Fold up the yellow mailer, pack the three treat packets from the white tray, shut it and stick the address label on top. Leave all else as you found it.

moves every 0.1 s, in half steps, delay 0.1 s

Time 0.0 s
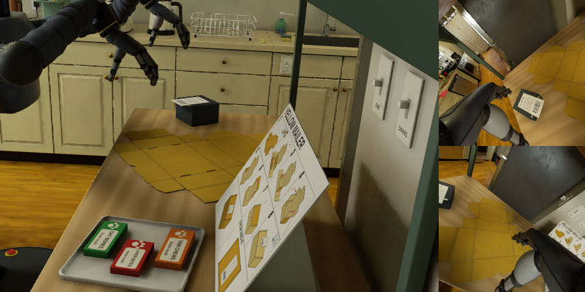C521 R447584598500600500600500495096t515488623i521606624m504606625r487607622l472604602e398561526 L463574688500600500400500505096t515512623i521394624m504394625r487393622l472396602e407560755

hold
B500500503
B499500509
B498500519
B497500529
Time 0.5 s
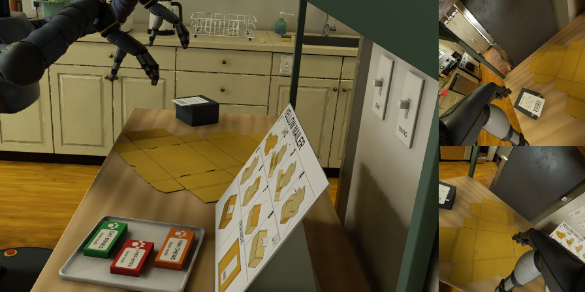C521 R447584600500600500600500497096t515488623i521606624m504606625r487607622l472604602e399561527 L462575690500600500400500504096t515512623i521394624m504394625r487393622l472396602e405560756

L498500504 B496500538
R501500504 L498500504 B494500546
B493500554
B493500560
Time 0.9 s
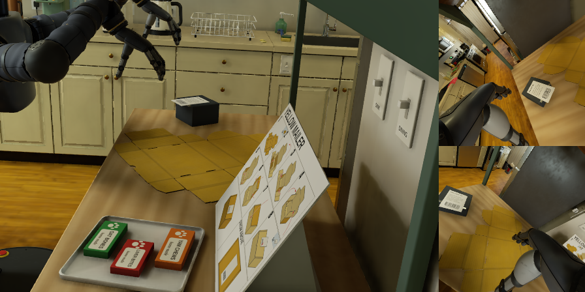C521 R450584615500600500600500509096t515488623i521606624m504606625r487607622l472604602e409561535 L453575706500600500400500491096t515512623i521394624m504394625r487393622l472396602e391561764

R498498501 B493500566
L499500503 B492499571
B491499576
B491499578
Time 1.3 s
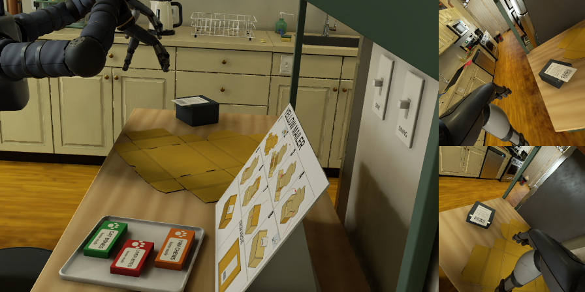C521 R450584641500600500596500529096t515488623i521606624m504606625r487607622l472604602e426561554 L434575731500600500404500471096t515512623i521394624m504394625r487393622l472396602e362561774

B491499579
B491499580
R500500500 B491499580
B491499579
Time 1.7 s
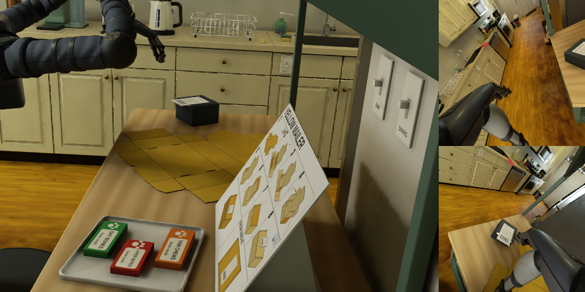C521 R441584674500600500584500554096t515488623i521606624m504606625r487607622l472604602e443561587 L402575756500600500416500446096t515512623i521394624m504394625r487393622l472396602e316561778

B491499576
B492499571
B493499566
B493499561
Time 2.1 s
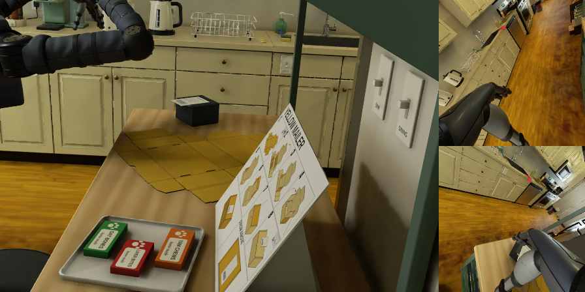C521 R428584698500600500570500571096t515488623i521606624m504606625r487607622l472604602e449561614 L371574769500600500430500429096t515512623i521394624m504394625r487393622l472396602e283561772

B494499554
R501500497 B495500546
B495500538
L503500498 B496500530
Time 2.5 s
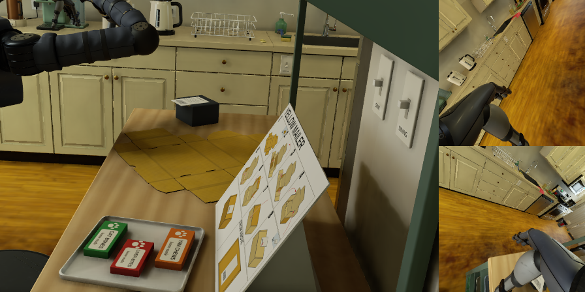C521 R417584711500600500560500580096t515488623i521606624m504606625r487607622l472604602e450561628 L352575774500600500440500420096t515512623i521394624m504394625r487393622l472396602e266561765

B498500521
R502500499 B499500512
R503500498 L504500499 B498500502
B491500492
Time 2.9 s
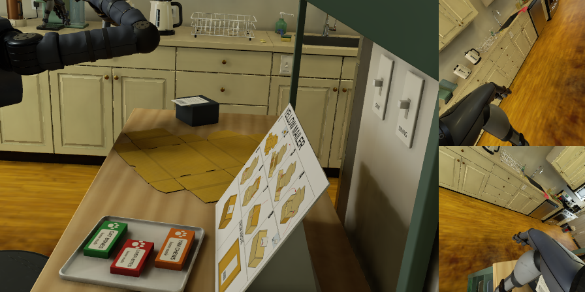C521 R413584715500600500555500583096t515488623i521606624m504606625r487607622l472604602e450561636 L344575775500600500445500417096t515512623i521394624m504394625r487393622l472396602e257561761

B480500482
B469501471
L496494491 B459501461
B450502455
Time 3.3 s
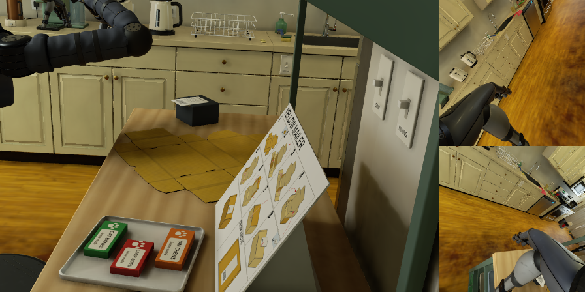C521 R412584697500600500562500579096t515488623i521606624m504606625r487607622l472604602e442561615 L348575762500600500438500421096t515512623i521394624m504394625r487393622l472396602e260560754

R499498496 L501498497 B443502450
B439503446
B436503444
B435504443
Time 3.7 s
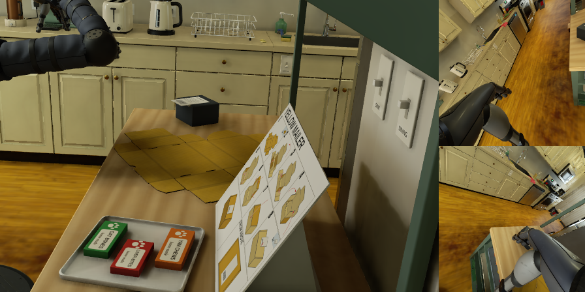C521 R404584659500600500573500568096t515488623i521606624m504606625r487607622l472604602e421561574 L351575733500600500427500432096t515512623i521394624m504394625r487393622l472396602e263560741

B435504444
R500500500 B438503447
B444503453
B451502458
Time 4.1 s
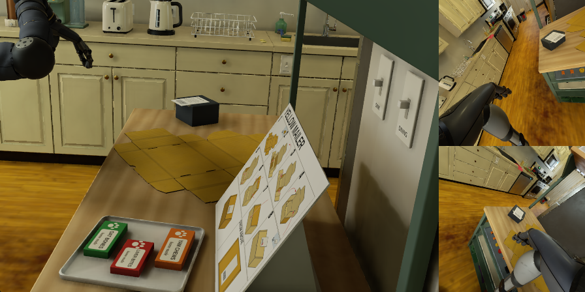C521 R389583622500600500584500555096t515488623i521606624m504606625r487607622l472604602e392562535 L350574704500600500416500445096t515512623i521394624m504394625r487393622l472396602e265560726

B459502466
R502502506 B469501474
L502502503 B479501483
L502502506 B491501492
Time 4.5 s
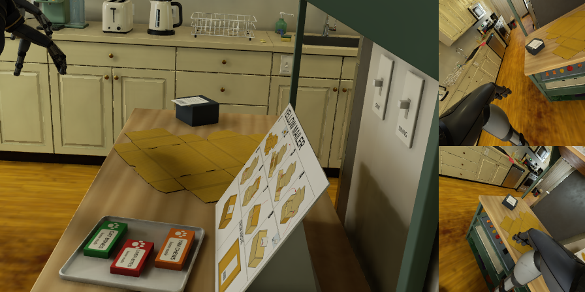C521 R380583605500600500588500548096t515488623i521606624m504606625r487607622l472604602e377562520 L347574690500600500412500452096t515512623i521394624m504394625r487393622l472396602e264560720

B503501493
B516500484
B528500469
L511504498 B539499455
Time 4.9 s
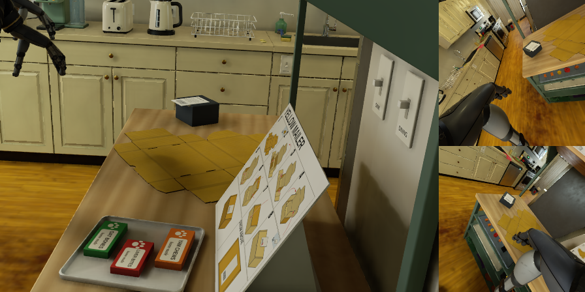C521 R385583602500600500590500543096t515488623i521606624m504606625r487607622l472604602e377561515 L356574688501600500410501457096t515512623i521394624m504394625r487393622l472396602e275561721

R508504497 B549498444
B556497435
B561496432
B563496430
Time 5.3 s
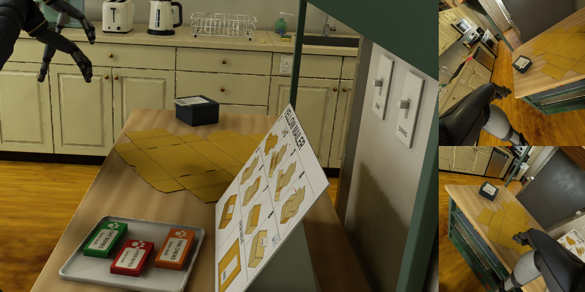C521 R406584589500600500596500528096t515488623i521606624m504606625r487607622l472604602e382561506 L391575679500600500404500472096t515512623i521394624m504394625r487393622l472396602e309561724

R501500497 B562496431
L499498496 B559496434
B554497441
L496498498 B545498451
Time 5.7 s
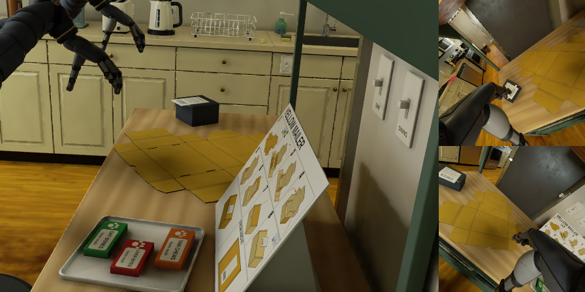C521 R431584565500600500600500506096t515488623i521606624m504606625r487607622l472604602e390561489 L437575656500600500400500494096t515512623i521394624m504394625r487393622l472396602e373560717

B535498461
L491496504 B523499474
R494496502 B511499490
R493496504 L492496506
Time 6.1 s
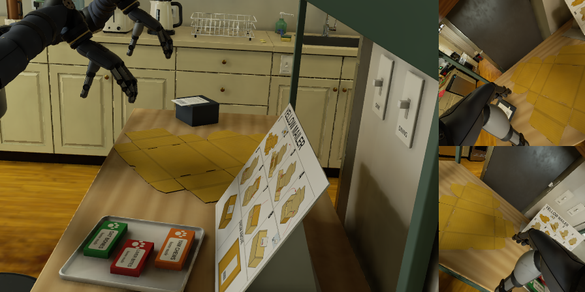C521 R439584555500600500600500498096t515488623i521606624m504606625r487607622l472604602e391562482 L453575645500600500400500502096t515512623i521394624m504394625r487393622l472396602e394560712

hold
hold
hold
R503502498
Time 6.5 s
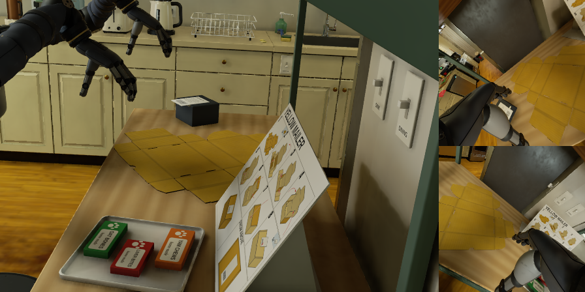C521 R438584556500600500600500498096t515488623i521606624m504606625r487607622l472604602e392561483 L452574646500600500400500502096t515512623i521394624m504394625r487393622l472396602e393561712

hold
hold
hold
hold
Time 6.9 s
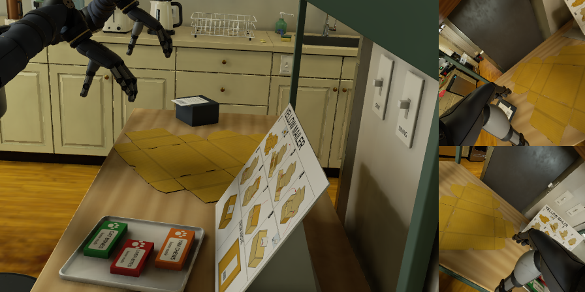C521 R438584556500600500600500498096t515488623i521606624m504606625r487607622l472604602e392561483 L452574646500600500400500502096t515512623i521394624m504394625r487393622l472396602e393561712

B500500500
R500492500e500492500 L500492500e500492500
R500476500e500476500 L498476501e500476500
R498460501e500462500 L498460501e500462500
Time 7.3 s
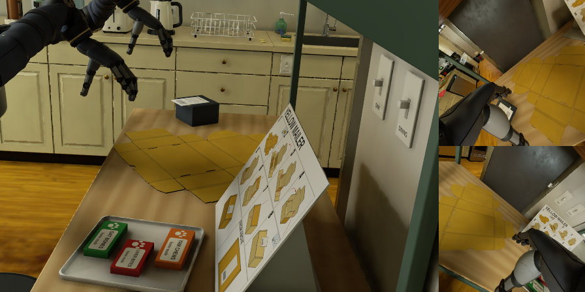C521 R439581556500600500600500498096t515488623i521606624m504606625r487607622l472604602e392559483 L452572646500600500400500502096t515512623i521394624m504394625r487393622l472396602e393558712

R497454499e500456500 L499454498e502456499
R499456498e500456500 L499456498e502456499
R502464499e500462500 L500464500e498462501
R500480500e500478500 L500480500e498478501
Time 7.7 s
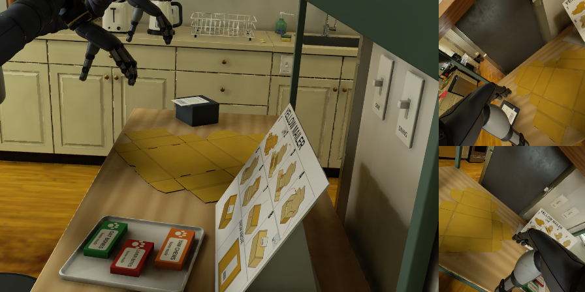C521 R439572556500600500600500498096t515488623i521606624m504606625r487607622l472604602e392550483 L452563646500600500400500502096t515512623i521394624m504394625r487393622l472396602e393549712

hold
hold
L500500500
hold
hold
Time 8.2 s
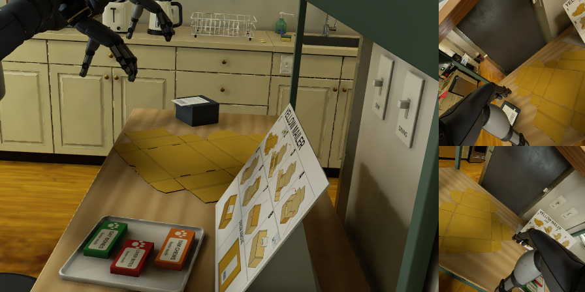C521 R438571556500600500600500498096t515488623i521606624m504606625r487607622l472604602e392549483 L452562646500600500400500502096t515512623i521394624m504394625r487393622l472396602e393548712

Lt507496501i500497499m500499500
Lt537473501i501491496m500491499r500496499
Lt558443487i503475486m500478495r498487495l497496497
Lt551418467i505470479m500461483r496472485l494491493
R500500500 Lt511412453i505470475m500464479r496469480l490484486
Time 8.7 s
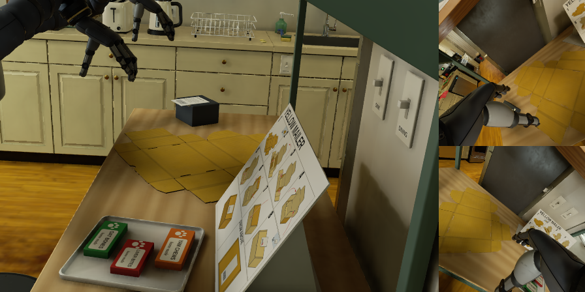C521 R438571556500600500600500498096t515488623i521606624m504606625r487607622l472604602e392549483 L452562646500600500400500502074t574461612i524373613m504370620r486379616l470394601e393548712

Lt486438463i503484485l491484485
Lt480467480i501495495m500491491r499491492l494492492
Lt488489495i501498498m501499499
L500500500t495503507i501508507m501530520r500513510l499501500
